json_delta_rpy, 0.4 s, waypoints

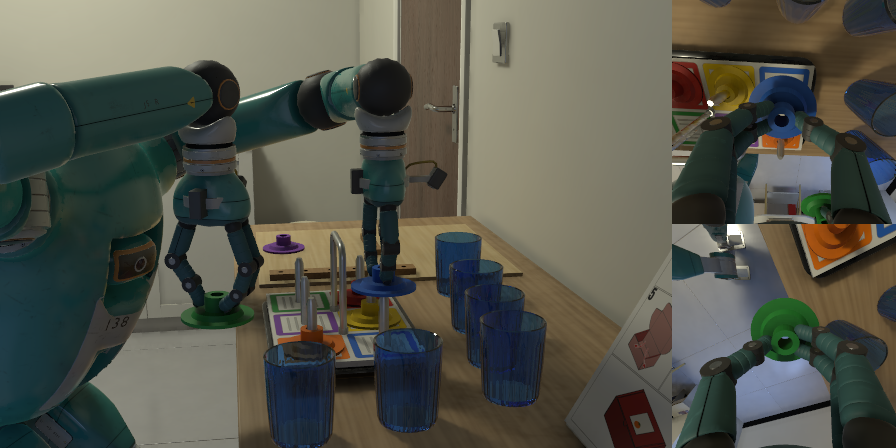R 379 -242 140, -1 1 -100, 100 -1 -1, 21, tips 0 -20 145, 12 19 147, -12 18 146. L 549 -78 136, 0 0 -100, 37 -93 0, 19, tips 0 18 145, 12 -19 147, -12 -19 146. Base. Camera 741 -1099 436, -24 95 -22, 97 24 -1

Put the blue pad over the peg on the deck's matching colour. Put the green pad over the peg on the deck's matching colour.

{"right": {"position": {"x": 1.8, "y": 53.4, "z": 50.7}, "rotation": {"roll": 0.0, "pitch": 0.0, "yaw": -0.1}, "grip": 0.05, "thumb": {"thumb_x": 0.0, "thumb_y": 7.4, "thumb_z": -2.3}, "index": {"index_x": 0.0, "index_y": -8.1, "index_z": -2.2}, "middle": {"middle_x": 0.0, "middle_y": -4.3, "middle_z": -1.3}}, "left": {"position": {"x": -0.1, "y": -0.9, "z": -18.0}, "rotation": {"roll": 1.6, "pitch": -1.1, "yaw": 0.0}, "grip": 0.04, "thumb": {"thumb_x": 0.0, "thumb_y": -11.7, "thumb_z": -4.0}, "index": {"index_x": 0.0, "index_y": 10.1, "index_z": -3.2}, "middle": {"middle_x": 0.0, "middle_y": 9.0, "middle_z": -2.9}}, "base": {"forward": 0.0, "left": 0.1, "turn_left": 0.0}}
